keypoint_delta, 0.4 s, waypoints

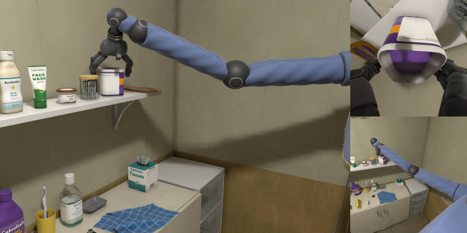R -278 103 1321, -22 82 53, -92 0 -38, 124, tips 0 -74 177, 15 73 178, -15 72 178. Camera 717, 0 22 98, 100 -2 0

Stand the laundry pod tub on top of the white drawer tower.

R499501501505501502496501498t500500500i500500500m500500500
